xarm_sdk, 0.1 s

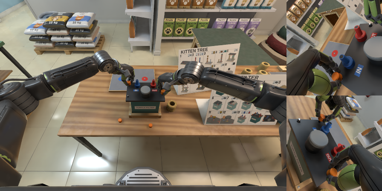R 507 -104 192, 0 0 -100, 82 57 0, 12, tips 16 33 124, 24 58 125, 6 61 125, -10 42 57, -22 42 51. L 574 81 191, 0 -1 -100, -82 58 0, 12, tips 14 -32 124, 24 -59 125, 5 -59 125, -10 -41 57, -22 -41 52. Base. Head 0 52. Camera 98 0 682, 61 0 -79, 0 -100 0
right.set_servo_cartesian([507.0, -103.6, 191.7, -180.0, -0.2, 124.9])
right.set_gripper_position(107)
right.move_thumb(15.7, 32.5, 124.4)
right.move_index(23.9, 58.4, 125.2)
right.move_middle(6.5, 60.9, 125.4)
right.move_ring(-10.2, 41.7, 56.7)
right.move_little(-21.7, 41.6, 51.3)
left.set_servo_cartesian([573.7, 81.4, 191.4, -179.8, -0.3, -125.1])
left.set_gripper_position(103)
left.move_thumb(13.8, -32.2, 124.2)
left.move_index(24.2, -59.1, 125.3)
left.move_middle(5.1, -58.6, 124.6)
left.move_ring(-9.9, -41.4, 56.5)
left.move_little(-21.5, -40.7, 51.6)
base.move(0.0, 0.0, 0.0)
head.move(0.0, 52.1)

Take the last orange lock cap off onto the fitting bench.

right.set_servo_cartesian([507.6, -103.8, 191.7, -179.7, -0.3, 124.9])
right.set_gripper_position(0)
right.move_thumb(17.6, 55.1, 115.5)
right.move_index(21.8, 48.0, 121.3)
right.move_middle(5.7, 50.3, 120.8)
right.move_ring(-10.1, 42.6, 55.8)
right.move_little(-21.2, 41.2, 51.2)
left.set_servo_cartesian([574.7, 81.7, 190.6, -180.1, -0.5, -125.1])
left.set_gripper_position(0)
left.move_thumb(17.6, -54.3, 116.3)
left.move_index(21.4, -46.2, 120.4)
left.move_middle(5.2, -49.7, 120.3)
left.move_ring(-10.1, -41.6, 56.3)
left.move_little(-21.2, -41.1, 51.2)
base.move(0.0, 0.1, 0.0)
